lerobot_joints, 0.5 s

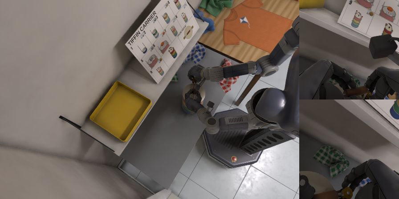R joints -50 18 1 86 -33 -84 59, 435 53 255, 1 0 -100, 98 -22 1, 16, tips 12 29 124, 25 59 125, 5 60 126, -11 43 56, -22 42 51. L joints 46 -28 -10 110 65 -64 -16, 384 140 302, 30 -83 -47, -94 -34 0, 10, tips 15 -35 124, 24 -60 126, 6 -60 125, -10 -43 56, -22 -42 51. Torso joints 843. Base. Camera 207 579 1484, 29 -21 -93, -82 -55 -13
{"right_j1.pos": -49.8, "right_j2.pos": 18.1, "right_j3.pos": 1.0, "right_j4.pos": 85.5, "right_j5.pos": -32.6, "right_j6.pos": -84.4, "right_j7.pos": 59.1, "right_grip.pos": 17, "right_thumb_x.pos": 11.6, "right_thumb_y.pos": 28.8, "right_thumb_z.pos": 123.8, "right_index_x.pos": 24.7, "right_index_y.pos": 59.4, "right_index_z.pos": 125.2, "right_middle_x.pos": 5.3, "right_middle_y.pos": 60.4, "right_middle_z.pos": 125.6, "right_ring_x.pos": -10.6, "right_ring_y.pos": 43.2, "right_ring_z.pos": 56.2, "right_little_x.pos": -22.1, "right_little_y.pos": 41.8, "right_little_z.pos": 50.7, "left_j1.pos": 45.6, "left_j2.pos": -27.5, "left_j3.pos": -10.1, "left_j4.pos": 109.6, "left_j5.pos": 64.6, "left_j6.pos": -64.4, "left_j7.pos": -15.6, "left_grip.pos": 11, "left_thumb_x.pos": 15.2, "left_thumb_y.pos": -34.5, "left_thumb_z.pos": 124.0, "left_index_x.pos": 23.7, "left_index_y.pos": -59.7, "left_index_z.pos": 125.5, "left_middle_x.pos": 5.6, "left_middle_y.pos": -59.6, "left_middle_z.pos": 124.8, "left_ring_x.pos": -9.8, "left_ring_y.pos": -43.2, "left_ring_z.pos": 55.6, "left_little_x.pos": -21.7, "left_little_y.pos": -41.7, "left_little_z.pos": 51.1, "t1.pos": 842.6, "forward.pos": 0.0, "left.pos": 0.0, "turn_left.pos": 0.0}

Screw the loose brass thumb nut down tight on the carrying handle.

{"right_j1.pos": -49.8, "right_j2.pos": 18.2, "right_j3.pos": 1.1, "right_j4.pos": 85.5, "right_j5.pos": -32.3, "right_j6.pos": -84.5, "right_j7.pos": 59.0, "right_grip.pos": 31, "right_thumb_x.pos": 14.0, "right_thumb_y.pos": 25.0, "right_thumb_z.pos": 123.7, "right_index_x.pos": 24.7, "right_index_y.pos": 68.5, "right_index_z.pos": 125.2, "right_middle_x.pos": 5.8, "right_middle_y.pos": 68.6, "right_middle_z.pos": 125.3, "right_ring_x.pos": -10.5, "right_ring_y.pos": 41.6, "right_ring_z.pos": 60.9, "right_little_x.pos": -21.6, "right_little_y.pos": 40.2, "right_little_z.pos": 55.4, "left_j1.pos": 45.6, "left_j2.pos": -27.6, "left_j3.pos": -10.2, "left_j4.pos": 109.7, "left_j5.pos": 64.5, "left_j6.pos": -64.4, "left_j7.pos": -15.6, "left_grip.pos": 0, "left_thumb_x.pos": 18.2, "left_thumb_y.pos": -52.5, "left_thumb_z.pos": 117.0, "left_index_x.pos": 22.2, "left_index_y.pos": -52.7, "left_index_z.pos": 123.3, "left_middle_x.pos": 5.3, "left_middle_y.pos": -46.5, "left_middle_z.pos": 117.8, "left_ring_x.pos": -9.9, "left_ring_y.pos": -43.4, "left_ring_z.pos": 55.2, "left_little_x.pos": -21.1, "left_little_y.pos": -40.8, "left_little_z.pos": 51.9, "t1.pos": 842.6, "forward.pos": 0.0, "left.pos": 0.0, "turn_left.pos": 0.0}
